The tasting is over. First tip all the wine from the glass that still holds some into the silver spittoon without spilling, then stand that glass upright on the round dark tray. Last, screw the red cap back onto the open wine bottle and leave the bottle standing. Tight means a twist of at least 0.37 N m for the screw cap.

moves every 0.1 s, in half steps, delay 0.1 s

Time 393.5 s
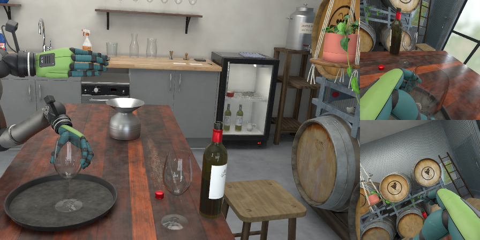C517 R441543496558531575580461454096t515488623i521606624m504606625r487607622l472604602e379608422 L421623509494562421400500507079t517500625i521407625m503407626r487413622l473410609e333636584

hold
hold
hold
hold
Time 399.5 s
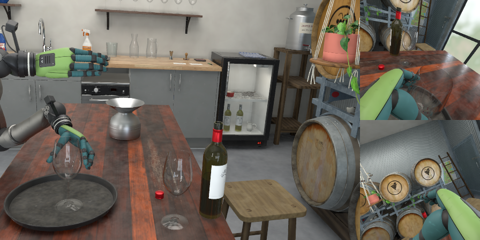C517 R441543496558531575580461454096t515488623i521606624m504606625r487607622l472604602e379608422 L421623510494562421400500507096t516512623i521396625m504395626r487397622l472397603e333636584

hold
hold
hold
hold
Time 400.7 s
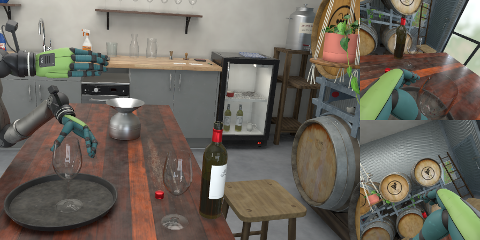C517 R441543496558531575580461454096t515488623i521606624m504606625r487607622l472604602e379608422 L422615520495561421400500507096t515512623i521395624m504394626r487393622l472398604e336634589

L528440569496490497500
L541444564495482498500
L556446559492476497500
L564448553492472497500
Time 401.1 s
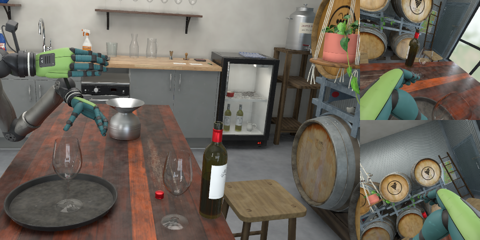C517 R441543496558531575580461454096t515488623i521606624m504606625r487607622l472604602e379608422 L430602535504559419400501495096t515512623i521395624m504394626r487393622l472398604e341630597

L567448549491468496500e545494482
L572452545489468496500
L574456537489470496500
L578466521491472496500
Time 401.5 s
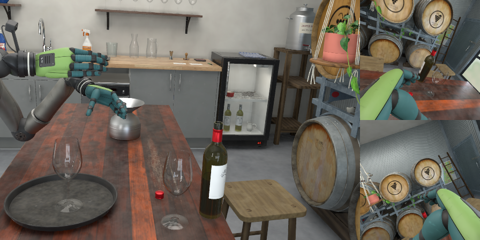C517 R441543496558531575580461454096t515488623i521606624m504606625r487607622l472604602e379608422 L447591545525552418404503473096t515512623i521395624m504394626r487393622l472398604e351628594

L584476503494474496500
L591484486494474496500
L596492472492478497500
L594496464494480496500e555478461
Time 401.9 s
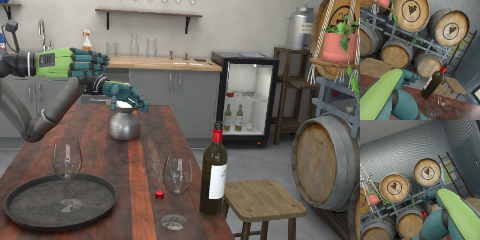C517 R441543496558531575580461454096t515488623i521606624m504606625r487607622l472604602e379608422 L466585545541547422411503455096t515512623i521395624m504394626r487393622l472398604e364626586

L597498461495480498500e555468479
L595498461495480498500e556462492
L597498461494480496500e556458487
L597500461494480496500e558454482
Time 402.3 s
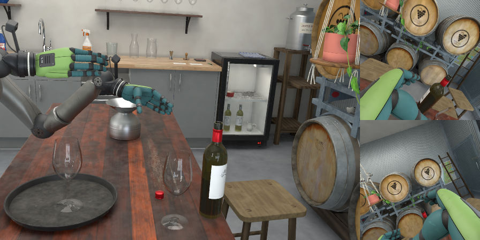C517 R441543496558531575580461454096t515488623i521606624m504606625r487607622l472604602e379608422 L488584537553543427418502442096t515512623i521395624m504394626r487393622l472398604e376619580

L596500459494480496500e560446481
L588498462495480498500e558442482
L580498467495482498500e553442480
L561500474496486497500e539452480
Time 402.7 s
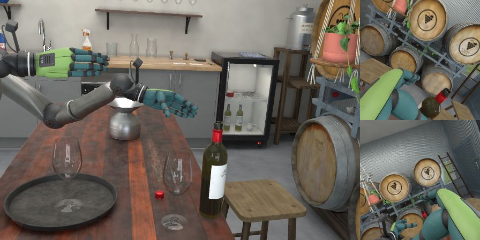C517 R441543496558531575580461454096t515488623i521606624m504606625r487607622l472604602e379608422 L509584529564539434428501431096t515512623i521395624m504394626r487393622l472398604e389607577

L543500483497492499500
L524502490498496501500
hold
hold
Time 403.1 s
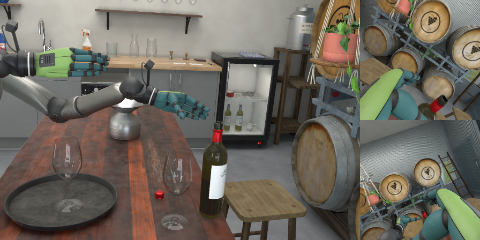C517 R441543496558531575580461454096t515488623i521606624m504606625r487607622l472604602e379608422 L517584526568537436432500427096t515512623i521395624m504394626r487393622l472398604e396599572

hold
hold
hold
hold
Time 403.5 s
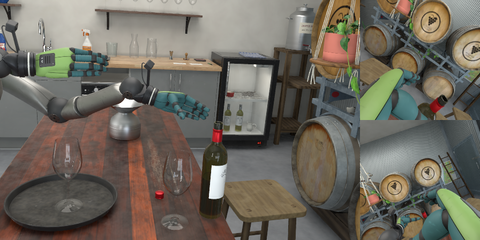C517 R441543496558531575580461454096t515488623i521606624m504606625r487607622l472604602e379608422 L517584526568537437432500427096t515512623i521395624m504394626r487393622l472398604e396599572

hold
hold
hold
hold
